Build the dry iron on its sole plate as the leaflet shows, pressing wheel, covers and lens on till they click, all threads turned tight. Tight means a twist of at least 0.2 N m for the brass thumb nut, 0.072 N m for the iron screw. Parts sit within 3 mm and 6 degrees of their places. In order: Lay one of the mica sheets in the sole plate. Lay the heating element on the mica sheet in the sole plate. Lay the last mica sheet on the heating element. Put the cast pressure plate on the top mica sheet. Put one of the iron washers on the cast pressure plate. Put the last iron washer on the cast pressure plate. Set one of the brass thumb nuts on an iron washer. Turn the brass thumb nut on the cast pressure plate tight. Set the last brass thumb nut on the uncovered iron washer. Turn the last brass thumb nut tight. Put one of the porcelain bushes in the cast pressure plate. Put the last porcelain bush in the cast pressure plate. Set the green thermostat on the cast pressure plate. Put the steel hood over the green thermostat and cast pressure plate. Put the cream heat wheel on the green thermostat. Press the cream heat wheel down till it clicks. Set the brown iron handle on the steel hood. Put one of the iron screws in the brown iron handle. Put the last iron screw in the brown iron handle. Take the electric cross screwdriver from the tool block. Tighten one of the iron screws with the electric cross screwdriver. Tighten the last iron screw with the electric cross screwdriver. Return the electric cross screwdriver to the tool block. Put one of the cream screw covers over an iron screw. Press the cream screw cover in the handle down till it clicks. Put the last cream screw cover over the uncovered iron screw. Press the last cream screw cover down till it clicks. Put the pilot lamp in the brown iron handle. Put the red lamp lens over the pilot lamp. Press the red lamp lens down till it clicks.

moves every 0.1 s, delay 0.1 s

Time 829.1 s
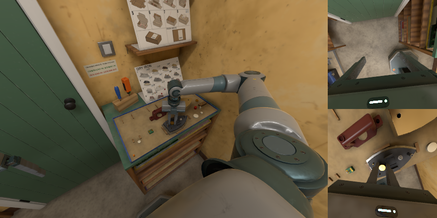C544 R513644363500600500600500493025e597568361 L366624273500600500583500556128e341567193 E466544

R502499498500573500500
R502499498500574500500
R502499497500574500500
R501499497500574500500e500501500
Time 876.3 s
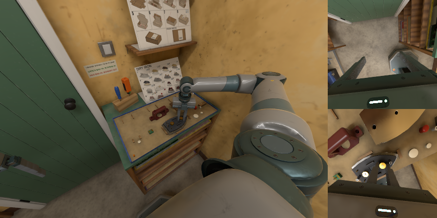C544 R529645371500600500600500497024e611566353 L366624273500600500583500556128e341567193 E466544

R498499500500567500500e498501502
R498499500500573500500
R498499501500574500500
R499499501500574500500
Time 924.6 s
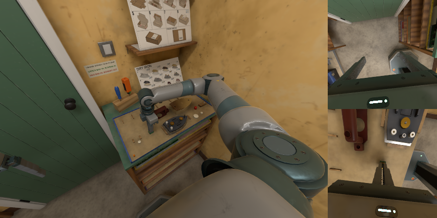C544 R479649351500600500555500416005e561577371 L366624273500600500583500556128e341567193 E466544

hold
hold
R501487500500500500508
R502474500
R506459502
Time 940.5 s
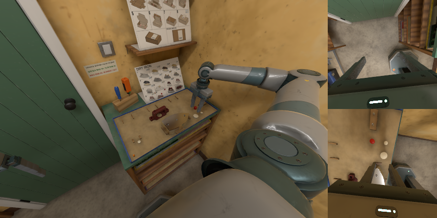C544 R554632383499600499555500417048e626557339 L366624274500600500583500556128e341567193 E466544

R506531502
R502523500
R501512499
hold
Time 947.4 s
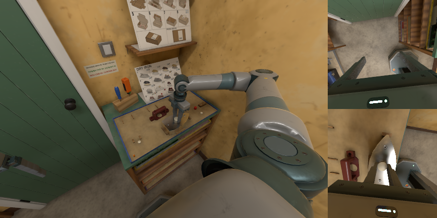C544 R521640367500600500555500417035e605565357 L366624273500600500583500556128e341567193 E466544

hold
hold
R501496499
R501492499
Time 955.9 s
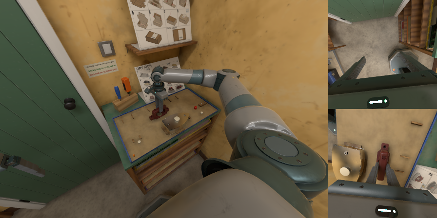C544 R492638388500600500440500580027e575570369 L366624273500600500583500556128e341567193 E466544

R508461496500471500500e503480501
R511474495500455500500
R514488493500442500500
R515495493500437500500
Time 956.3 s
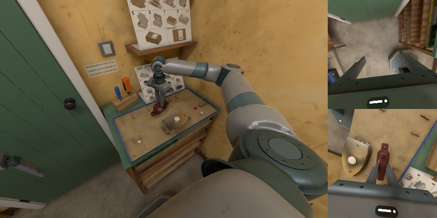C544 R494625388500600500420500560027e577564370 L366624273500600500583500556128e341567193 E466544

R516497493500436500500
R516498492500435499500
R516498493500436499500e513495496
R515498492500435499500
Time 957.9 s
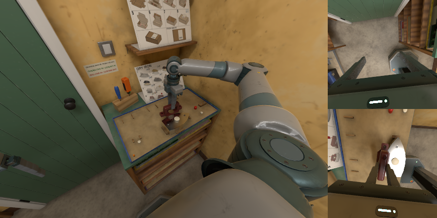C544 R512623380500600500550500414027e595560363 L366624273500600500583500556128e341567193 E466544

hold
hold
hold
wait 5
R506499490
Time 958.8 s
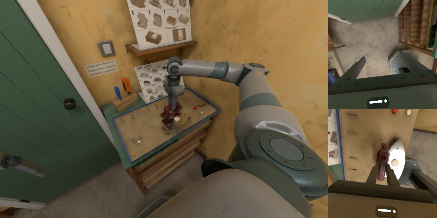C544 R512624379500600500555500416027e596560363 L366624273500600500583500556128e341567193 E466544

R512499481
R519499472
R522500468
R519502471499500500500
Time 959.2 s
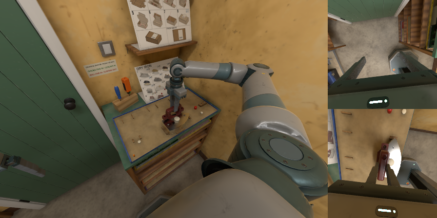C544 R516624374500600501555500416027e599560361 L366624273500600500583500556128e341567193 E466544

R514504478
R507506488
R503507494
R501506498
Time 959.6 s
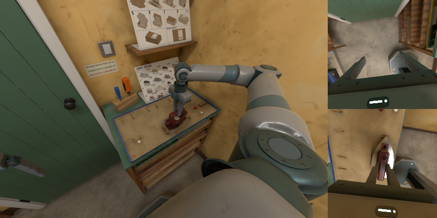C544 R520626367500600500555500416027e605561357 L366624274500600500583500556128e341567193 E466544

R501504499
R501503499
R501503499
R501503499
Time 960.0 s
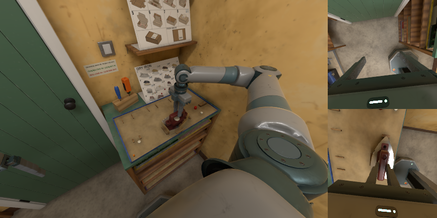C544 R521628367500600499555499416027e605561357 L366624273500600500583500556128e341567193 E466544

R500502499
R500501499
hold
hold
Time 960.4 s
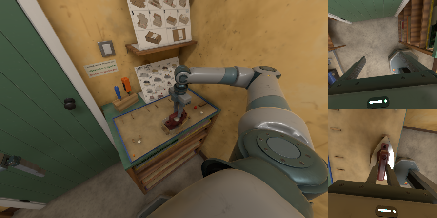C544 R521629367500600500555499416027e605562357 L366624273500600500583500556128e341567193 E466544

hold
hold
R501499499500500500510
R501499499500500500509
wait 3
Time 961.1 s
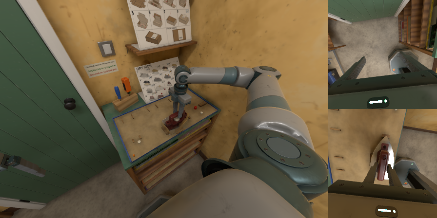C544 R521629367500600499555499416036e605562357 L366624273500600500583500556128e341567193 E466544

R500500499
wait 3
R501485499
R501470500
R504451502
R509442507500502500484
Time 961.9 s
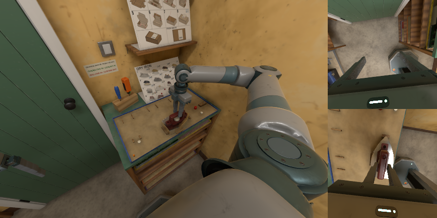C544 R521625367500600499555499416036e605561357 L366624273500600500583500556128e341567193 E466544

R523449519500509500500e513481493
R537464532500517500500
R551481545500524500500
R560492553500528500500
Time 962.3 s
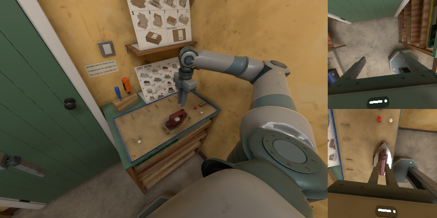C544 R527609373500600500548500412020e609555355 L366624274500600500583500556128e341567193 E466544

R565497557501529500500
R566500558501529499500
R566500558501529499500
R565500557501529499500
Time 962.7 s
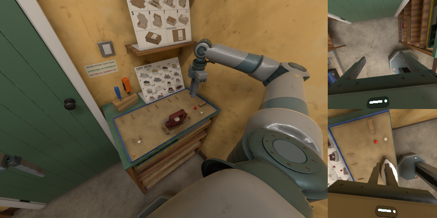C544 R546607391499600499517499402020e618555347 L366624273500600500583500556128e341567193 E466544

R562503555501529499500
R557510550501527499500
R543525537501520499500
R528541524
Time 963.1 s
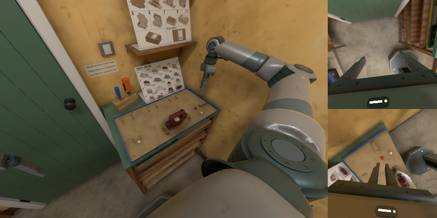C544 R567608409499600499484499401020e621555345 L366624274500600500583500556128e341567193 E466544

R514557511e500508501
R506565504e499509501
R502564501e498508502
R500558499
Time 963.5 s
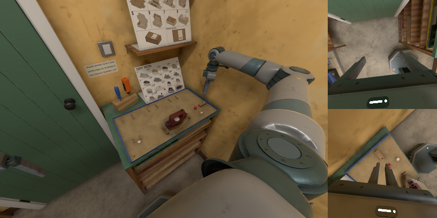C544 R574625416500600499475499403020e621557344 L366624273500600500583500556128e341567193 E466544

R499544499
R500530498
R500515499
hold
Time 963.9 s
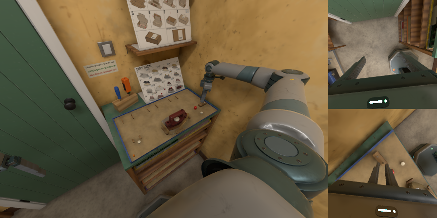C544 R574642416500600499475499403020e620560345 L366624273500600500583500556128e341567193 E466544

hold
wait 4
R499498498
hold
hold
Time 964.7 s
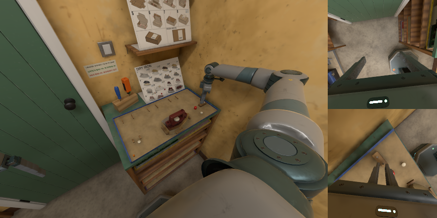C544 R574643416500600500475500403020e620560345 L366624273500600500583500556128e341567193 E466544

hold
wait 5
R499505498
R498511498
R498514498
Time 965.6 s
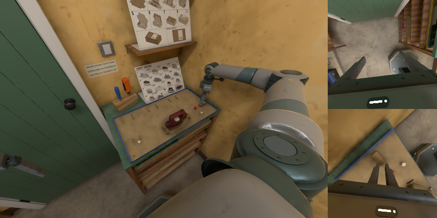C544 R574644415500600500475500403020e620560345 L366624273500600500583500556128e341567193 E466544

R499512498
R500507498
R500503499501500500488
hold
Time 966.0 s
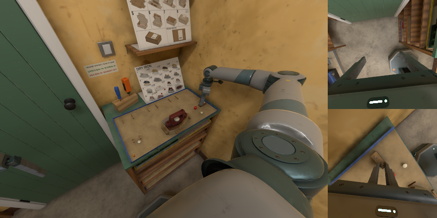C544 R574648415500600500475500403020e619561346 L366624273500600500583500556128e341567193 E466544

R500498499
R500498499500500500497
hold
hold
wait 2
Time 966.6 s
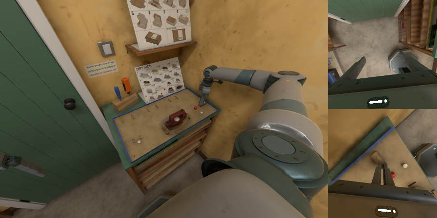C544 R574648415500600500475500403008e619562346 L366624273500600500583500556128e341567193 E466544

hold
R500485498
R500469499
R500447499
R500431498
R498422497
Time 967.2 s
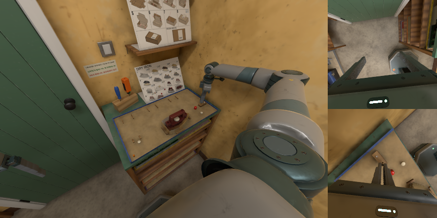C544 R573640415500600500475500403008e620560345 L366624273500600500583500556128e341567193 E466544

R494422493
R482437483500494500500
R467455471500488500500
R452475458499482500500
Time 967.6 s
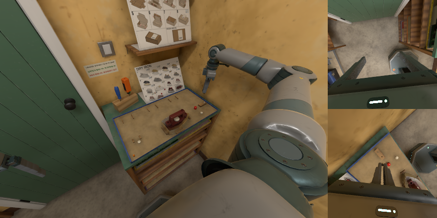C544 R571616414500600501476501403008e621556344 L366624273500600500583500556128e341567193 E466544

R442488449499479499500
R436496444499477500500e489499512
R434500441499477500500e484499516
R434500441499477500500e479499520
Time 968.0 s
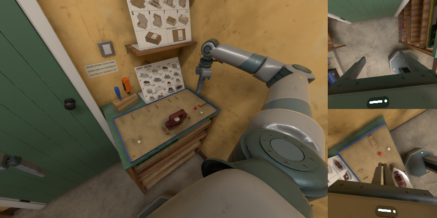C544 R554610399500600501498501400008e619555346 L366624274500600500583500556128e341567193 E466544

R434500441499477500500e472501524
R434500441499476500500e465501528
R433500441499476501500
R434501441499476501500
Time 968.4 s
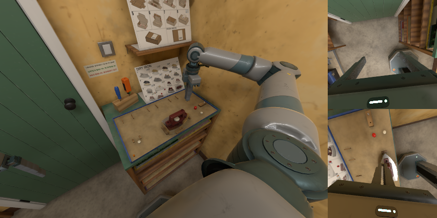C544 R533610380501600501524501403008e612555353 L366624274500600500583500556128e341567193 E466544

R436504443499477501500
R446514452499481501500
R458525463499486501500
R475538476499491500500
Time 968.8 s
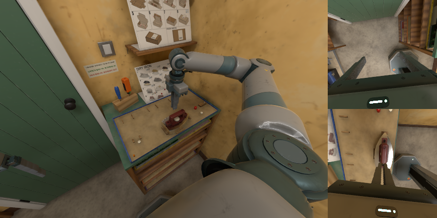C544 R512611363500600501549501413008e596556363 L366624273500600500583500556128e341567193 E466544

R488543487
R496539494e497517501
R500529498499500501500e500509499
R501516499e501504499
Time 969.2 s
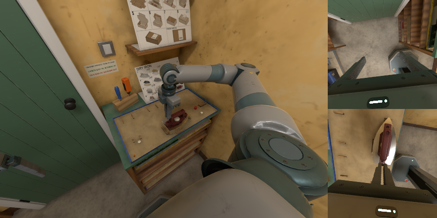C544 R505624357501600501555500417008e589563366 L366624273500600500583500556128e341567193 E466544

Re502504499
hold
hold
hold
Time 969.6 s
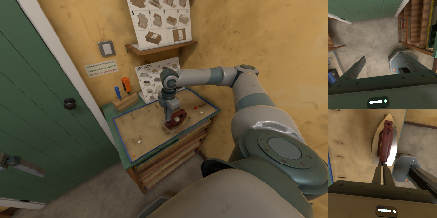C544 R505628357500600500555500417008e590564365 L366624273500600500583500556128e341567193 E466544

hold
hold
hold
R501500499
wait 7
R501506500
R501512500
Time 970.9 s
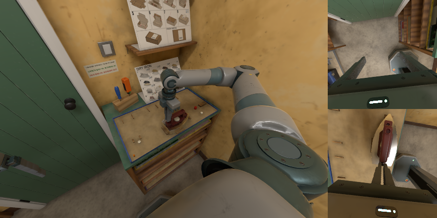C544 R505628357500600500555500417008e590564365 L366624273500600500583500556128e341567193 E466544

R501514500
R500512499
R500508499
R500505499
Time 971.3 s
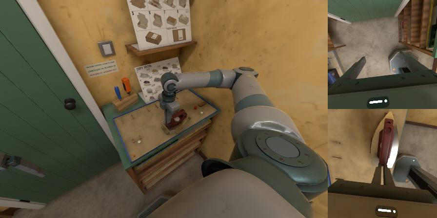C544 R505633357500600500555500417008e590566365 L366624273500600500583500556128e341567193 E466544

R501503499
R501503499
R501503499
R500503499
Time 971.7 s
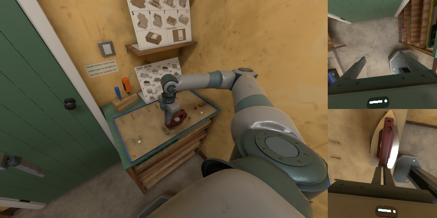C544 R505634357500600500555500417008e590567365 L366624273500600500583500556128e341567193 E466544

hold
R500501499
hold
hold
hold
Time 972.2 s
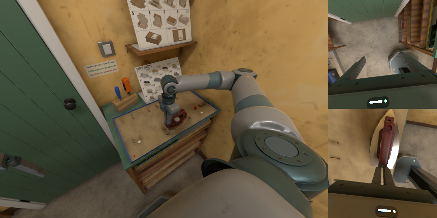C544 R505635357500600500555500417008e590567365 L366624273500600500583500556128e341567193 E466544

hold
R501500500500500500506
hold
hold
hold
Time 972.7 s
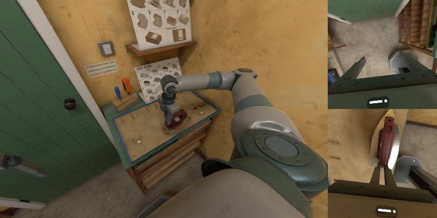C544 R505636357500600500555500417014e590567365 L366624273500600500583500556128e341567193 E466544

R500485499
R501469499
R504450502
R509442506501503500506e505472500
R522449516500520500500e519474493 Le500499502
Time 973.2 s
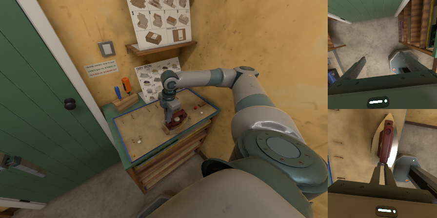C544 R506628357500600500555500416014e590564365 L366624273500600500583500556128e341567193 E466544

R535464527500539500500
R549481538500555500500
R557492545500562500500
R561497548500564500500
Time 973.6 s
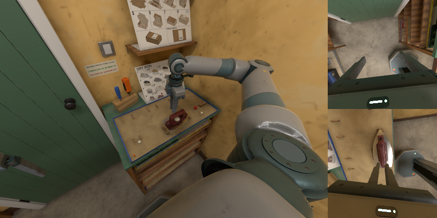C544 R515614365500600500523500403020e600557361 L366624273500600500583500556128e341567193 E466544

R562499549500565500500
R562499549500565500500
R562499549500565499500
R562499549501565499500
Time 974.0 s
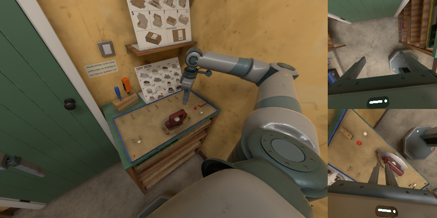C544 R535613381499600499451499413020e614556351 L366624273500600500583500556128e341567193 E466544

R562500549501565499500
R562500549501565499500
R562499549501565499500
R562499549501565499500
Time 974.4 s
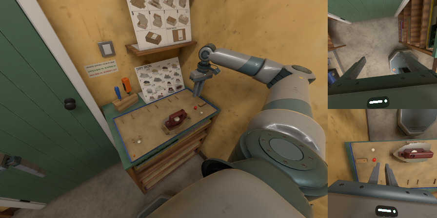C544 R555614398500600499405499470020e621556344 L366624274500600500583500556128e341567193 E466544

R560501548501563499500e500498501
R552510541501555500500e498500503
R541523533501545500500e497502504
R526541521501529499500e496507504
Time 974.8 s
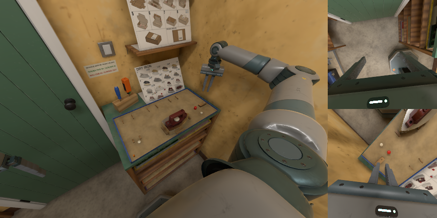C544 R575615414499600499409500541020e622556343 L366624274500600500583500556128e341567193 E466544

R514554511e496509504
R505560504
R501557500
R499545499
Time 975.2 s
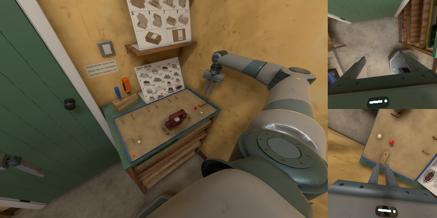C544 R582630419500600499422500563020e621558344 L366624273500600500583500556128e341567193 E466544

R499531499
R499516499
hold
hold
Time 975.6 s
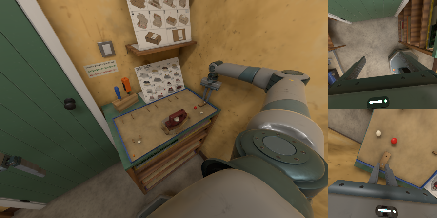C544 R582643420500600500422500562020e620560345 L366624273500600500583500556128e341567193 E466544

hold
hold
hold
hold
R500498498
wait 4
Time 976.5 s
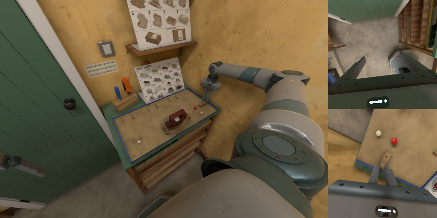C544 R582643419500600500422500562020e620560345 L366624273500600500583500556128e341567193 E466544

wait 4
R499504499
R498510498
R498513498
R499512498
R500507499
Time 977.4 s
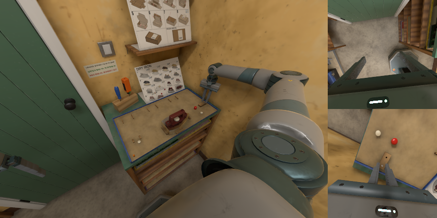C544 R582646419500600500422500562020e620561345 L366624273500600500583500556128e341567193 E466544

R500504499500500500488
R500500499
hold
R500498499
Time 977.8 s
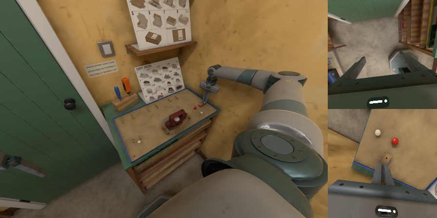C544 R582648419500600500422500562008e620562345 L366624273500600500583500556128e341567193 E466544

hold
R499498499500500500497
R499498499500500500507
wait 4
R500485498
R499472497500498500500
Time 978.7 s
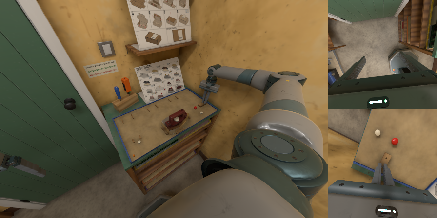C544 R581648419500600500422500562008e619562345 L366624273500600500583500556128e341567193 E466544

R493464492501487500500
R485466484500473500500
R476474476500457500500
R469482470499445500500
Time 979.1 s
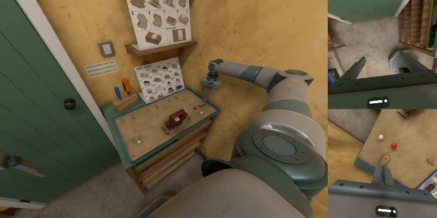C544 R579638417500600501412500547008e621560344 L366624273500600500583500556128e341567193 E466544

R465489467499439500500
R464491466499437500500
R464492465500436500500
R464491465500436500500
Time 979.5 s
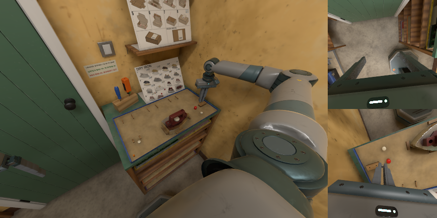C544 R567634406501600500402501480008e623559342 L366624273500600500583500556128e341567193 E466544

R464491465500436500500e497497504
R464491465499436500500
R464491465499436500500
R464491465499436500500
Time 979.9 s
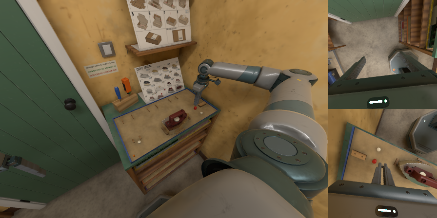C544 R555632395500600501441501419008e623559343 L366625274500600500583500556128e341567193 E466544

R464491465499436500500
R464492466499437500500
R466492468499440500500e487501513
R470493471500446500500e486499513
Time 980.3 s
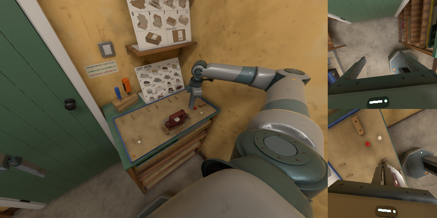C544 R543629384501600500510500401008e620559345 L366625274500600500583500556128e341567193 E466544

R478496478500459500500
R486499485500473500500
R493501492
R497500496499495501500
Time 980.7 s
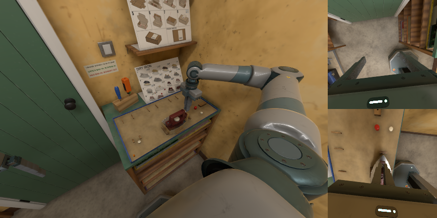C544 R536628377501600501553500415008e616559349 L366624274500600500583500556128e341567193 E466544

hold
hold
hold
hold
